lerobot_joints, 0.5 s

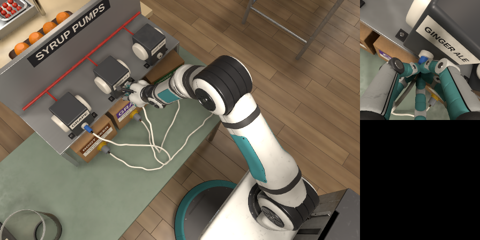R joints 7 47 108 -17 -18 119, 718 -57 277, 67 1 -74, -22 -95 -21, 7, tips 0 -11 144, 11 -4 144, 5 8 144, -7 12 146, -13 -6 146. Torso joints 954. Base. Camera 244 256 1321, 21 -31 -93, -77 -64 4
{"j1.pos": 6.9, "j2.pos": 47.1, "j3.pos": 107.8, "j4.pos": -16.9, "j5.pos": -17.6, "j6.pos": 118.6, "grip.pos": 5, "thumb_x.pos": 0.0, "thumb_y.pos": -10.9, "thumb_z.pos": 144.0, "index_x.pos": 11.2, "index_y.pos": -3.6, "index_z.pos": 144.3, "middle_x.pos": 5.3, "middle_y.pos": 8.3, "middle_z.pos": 143.8, "ring_x.pos": -7.1, "ring_y.pos": 12.0, "ring_z.pos": 146.0, "little_x.pos": -13.0, "little_y.pos": -5.8, "little_z.pos": 146.2, "t1.pos": 954.0, "forward.pos": 0.0, "left.pos": 0.0, "turn_left.pos": 0.0}

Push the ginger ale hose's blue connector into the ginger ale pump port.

{"j1.pos": 6.9, "j2.pos": 47.1, "j3.pos": 107.9, "j4.pos": -16.5, "j5.pos": -18.4, "j6.pos": 118.1, "grip.pos": 20, "thumb_x.pos": 0.0, "thumb_y.pos": -24.8, "thumb_z.pos": 146.2, "index_x.pos": 23.3, "index_y.pos": -8.0, "index_z.pos": 146.4, "middle_x.pos": 14.9, "middle_y.pos": 19.9, "middle_z.pos": 146.1, "ring_x.pos": -14.7, "ring_y.pos": 19.7, "ring_z.pos": 146.3, "little_x.pos": -23.7, "little_y.pos": -7.4, "little_z.pos": 146.4, "t1.pos": 953.9, "forward.pos": -0.2, "left.pos": 0.0, "turn_left.pos": 0.0}
